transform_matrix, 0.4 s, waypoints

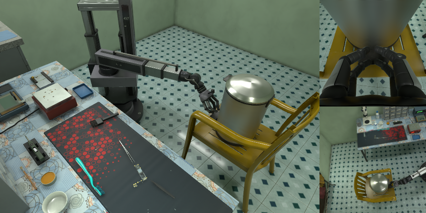R 464 760 462, 54 54 -65, 70 -71 0, 6, tips 18 -12 147, 18 11 146, -18 11 146, -18 -11 146. Camera 1501 386 1457, -74 1 -68, 1 100 0
matrix: 0.460 0.704 0.540 0.464 0.457 -0.710 0.536 0.760 0.761 0.000 -0.649 0.462; gripper: 0.006; thumb: 0.018 -0.012 0.147; index: 0.018 0.011 0.146; middle: -0.018 0.011 0.146; ring: -0.018 -0.011 0.146

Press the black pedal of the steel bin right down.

matrix: 0.496 0.705 0.507 0.469 0.493 -0.709 0.504 0.764 0.715 0.000 -0.699 0.451
